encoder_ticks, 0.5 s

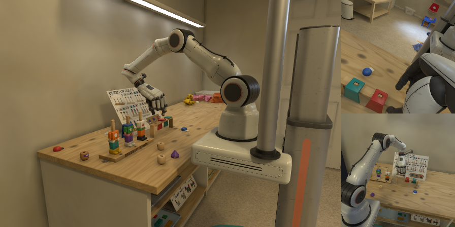R joints 14 49 67 -62 123 131, 585 -242 133, -1 -24 -97, -100 -1 1, 27, tips 21 33 176, 22 100 178, 9 62 105, -14 57 94, -31 56 85. Torso joints 491. Base. Camera -113 870 415, 47 -86 -21, -88 -48 0
2202,2604,2810,1339,3448,3535,27,21,33,176,22,100,178,9,62,105,-14,57,94,-31,56,85,491,0,0,2048

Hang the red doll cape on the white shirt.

2209,2608,2820,1357,3409,3562,27,22,34,176,22,100,178,9,62,106,-14,57,94,-30,56,85,491,0,0,2048
